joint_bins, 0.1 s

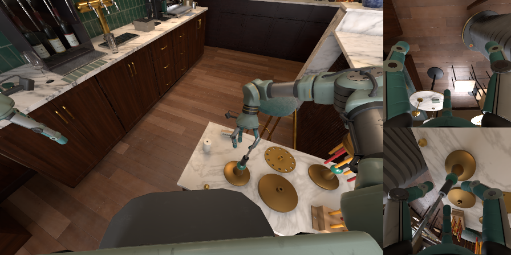R joints 95 36 -125 82 -86 92 -104, 452 -255 214, -44 9 -89, 29 -93 -23, 60, tips 0 -38 146, 33 19 147, -33 19 147. L joints 137 78 -113 122 -118 131 -93, 334 400 460, 0 0 -100, 0 -100 0, 142, tips 0 82 147, 71 -41 147, -71 -41 147. Torso joints 469. Base. Camera 103 -4 760, 64 -4 -76, -6 -100 0

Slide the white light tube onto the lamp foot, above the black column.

124 122 131 126 123 118 144 107 128 128 128 128 128 128 128 128 128 128 128 128 128 128 128 128 255 128 128 128 128 128 128 128 128 128 128 128 128 128
